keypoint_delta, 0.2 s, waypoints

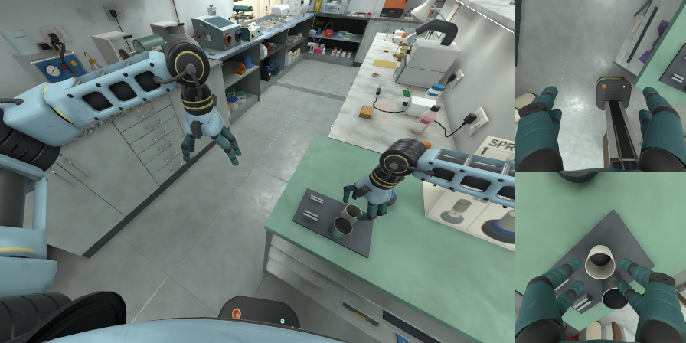R 320 489 272, 0 100 0, 34 0 -94, 49, tips 19 -33 131, 19 32 131, -19 33 131, -19 -33 131. L -121 320 336, 0 100 0, 99 0 -12, 112, tips 19 66 131, 19 -66 131, -19 -66 131, -19 66 131. Base. Camera 578, 0 76 65, 100 0 0

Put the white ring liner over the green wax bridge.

R501510502498501502502500494t500499500i500500500m500501500r500500500 L500500500500500500500500500 B500500500
